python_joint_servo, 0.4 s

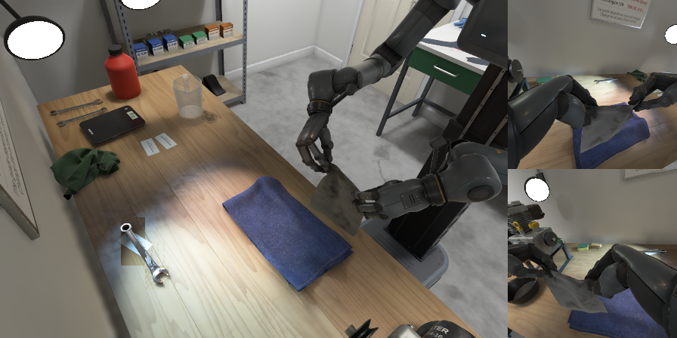R joints 8 19 -14 104 46 -56 31, 587 -100 269, -2 72 -70, 100 2 -1, 0, tips 13 41 123, 24 52 125, 6 52 125, -13 47 121. L joints 14 26 -34 104 30 -44 58, 585 15 267, 2 -70 -71, -100 -2 -1, 0, tips 15 -48 120, 24 -55 125, 6 -57 125, -13 -50 121. Torso joints 874. Base. Camera 1070 255 829, -41 -57 -71, -83 56 3
right.servo_j([0.143, 0.334, -0.238, 1.816, 0.807, -0.972, 0.541])
right.gripper.move(0.000)
right.move_thumb(0.013, 0.041, 0.123)
right.move_index(0.024, 0.052, 0.125)
right.move_middle(0.006, 0.052, 0.125)
right.move_ring(-0.013, 0.047, 0.121)
left.servo_j([0.250, 0.447, -0.597, 1.807, 0.527, -0.760, 1.007])
left.gripper.move(0.000)
left.move_thumb(0.015, -0.048, 0.120)
left.move_index(0.024, -0.055, 0.125)
left.move_middle(0.006, -0.057, 0.125)
left.move_ring(-0.013, -0.050, 0.121)
torso.move(0.874)
base.move(0.000, 0.000, 0.000)

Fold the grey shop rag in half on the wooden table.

right.servo_j([0.143, 0.341, -0.230, 1.813, 0.819, -0.974, 0.532])
right.move_thumb(0.022, 0.076, 0.103)
right.move_index(0.022, 0.027, 0.113)
right.move_middle(0.006, 0.040, 0.118)
right.move_ring(-0.012, 0.047, 0.121)
left.servo_j([0.251, 0.453, -0.593, 1.807, 0.533, -0.763, 1.005])
left.move_thumb(0.021, -0.071, 0.106)
left.move_index(0.022, -0.034, 0.115)
left.move_middle(0.006, -0.046, 0.119)
